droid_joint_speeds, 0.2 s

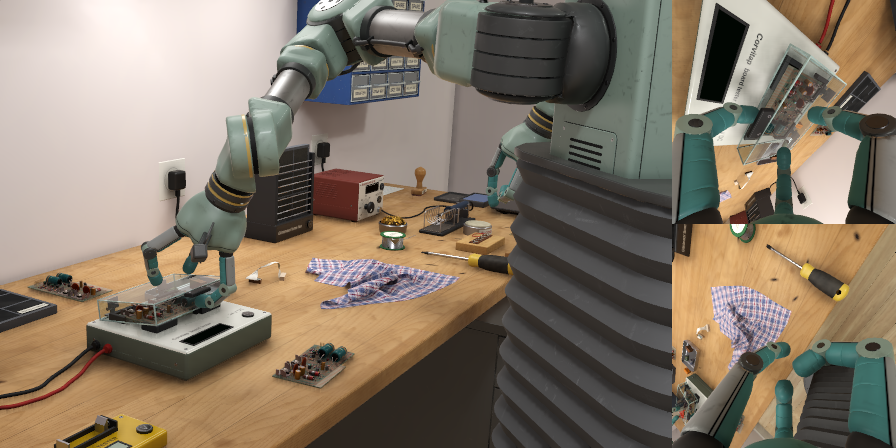R joints 72 24 -77 110 -152 96 14, 521 -1 920, 36 29 -89, -68 -57 -46, 9, tips 0 0 147, 16 9 109, -16 10 108. L joints 96 13 123 128 117 82 -77, 308 566 856, 36 35 -87, -30 92 24, 60, tips 0 37 140, 33 -19 140, -33 -19 140. Torso joints 368. Camera -817 650 1215, 94 -25 -23, -25 -97 4

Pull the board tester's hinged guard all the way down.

[0.00, 0.00, 0.00, 0.00, 0.00, 0.00, 0.00, 0.93, 0.000, 0.000, 0.000, 0.000, 0.000, 0.000, 0.000, 0.000, 0.000, -0.10, -0.02, 0.06, -0.02, 0.10, 0.03, -0.02, 0.58, 0.000, 0.000, 0.000, 0.000, 0.000, 0.000, 0.000, 0.000, 0.000, 0.000]
